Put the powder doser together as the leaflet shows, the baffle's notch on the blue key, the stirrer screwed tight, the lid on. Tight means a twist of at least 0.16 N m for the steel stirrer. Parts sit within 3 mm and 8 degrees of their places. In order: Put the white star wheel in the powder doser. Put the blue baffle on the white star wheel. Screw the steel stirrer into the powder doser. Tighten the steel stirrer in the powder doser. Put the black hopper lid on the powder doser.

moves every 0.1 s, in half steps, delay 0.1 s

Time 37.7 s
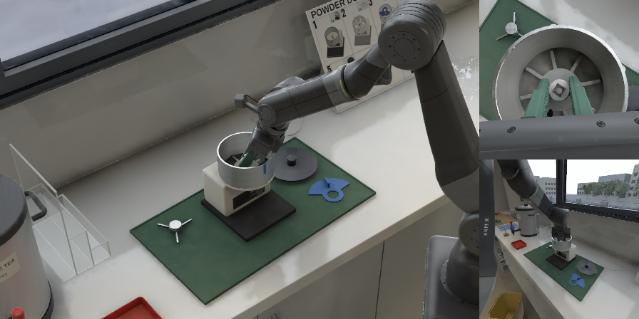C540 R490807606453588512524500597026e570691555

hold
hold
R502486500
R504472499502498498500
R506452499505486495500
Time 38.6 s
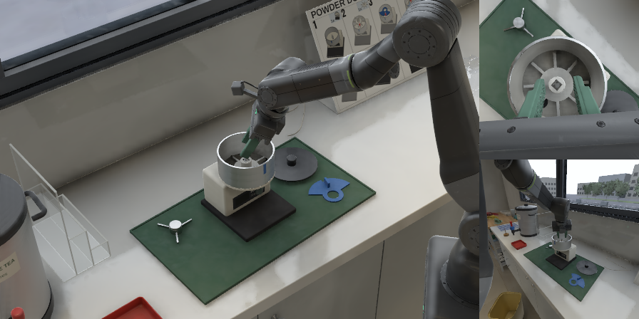C540 R493795606458590510503490599035e576688553

R585488529525426474500
R589512528521424475500
R582530525519422475500
R574552524517420475500
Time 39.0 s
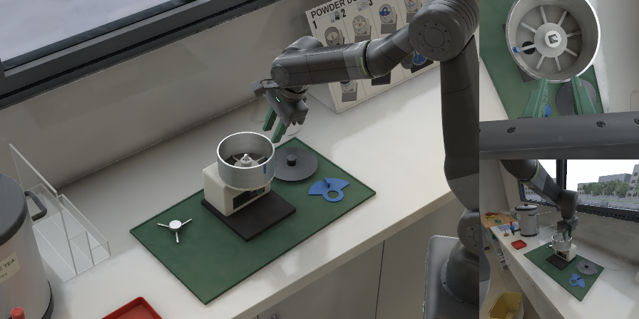C540 R509792612470595507448478583030e583685553

R572568522515418476500
R568576523511416476500
R567576521507416477500
R567576521505418479500
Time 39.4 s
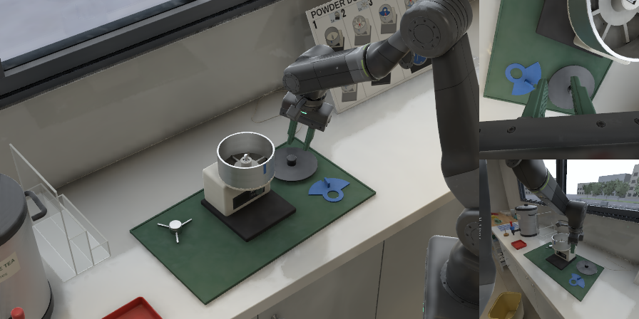C540 R525805617485599503407484534030e580688560

R565576519504422481500
R554570515502438486500
R542562512501456490500
R527546506499476494500
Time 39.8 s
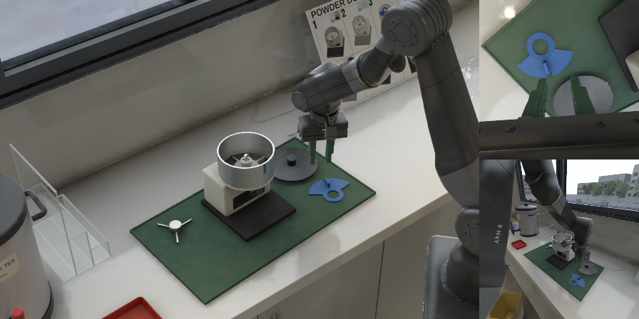C540 R538822622497600500402497479030e574694570

R514528502500492498500
R506512499502498500500
hold
hold
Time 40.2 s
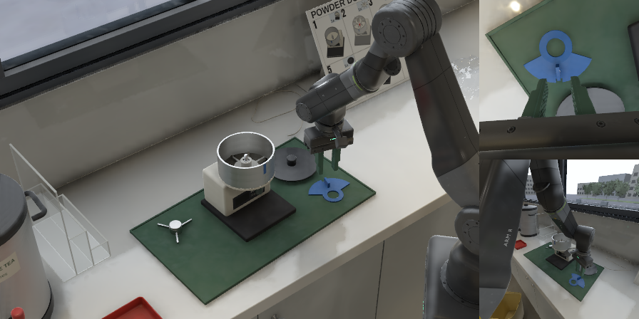C540 R542830623500600500405500468030e571697574

hold
hold
R502508500
R502518500
R502532500
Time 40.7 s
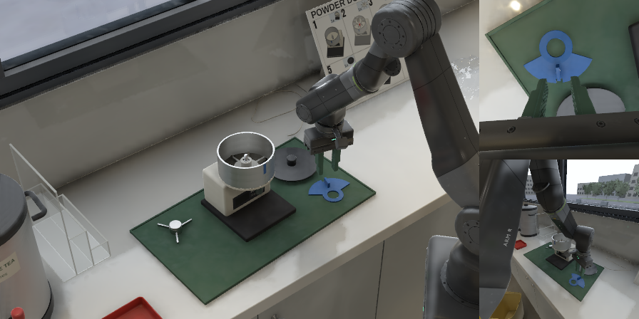C540 R542831623500600500405500468030e570698575

R502540498500498500500
R502538498
R502528498
R502518498
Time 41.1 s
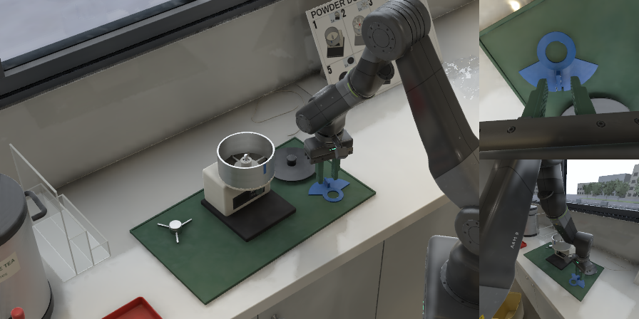C540 R542838623500600500406500467030e566702579

R502510498
hold
hold
R502498498500500500470
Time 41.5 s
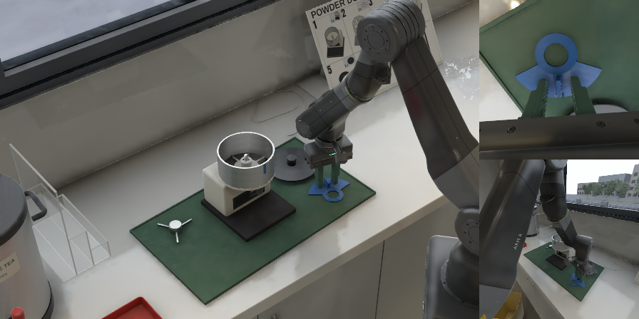C540 R542841623500600500406500467030e565704580

hold
hold
hold
hold
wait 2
